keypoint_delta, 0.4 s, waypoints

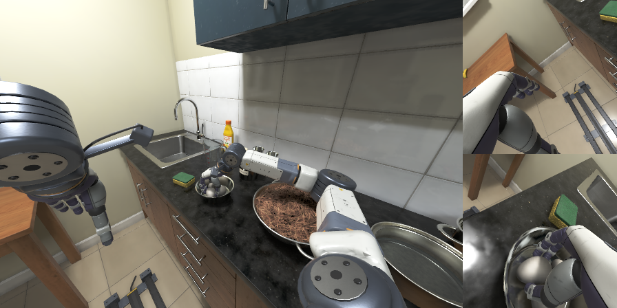R -87 428 538, 0 100 0, -87 0 49, 39, tips 15 21 124, 24 74 125, 6 76 125, -9 40 60, -20 39 54. L -254 239 219, 0 100 0, 72 0 -70, 96, tips 15 12 123, 21 -106 124, 4 -106 125, -13 -107 122, -28 -104 102. Base. Head -46 25. Camera 1318, 0 42 91, 100 0 0

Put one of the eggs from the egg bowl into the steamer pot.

R500458499488501508513501494t500511498i499495499m500493498r499500497l500501498 L500500500
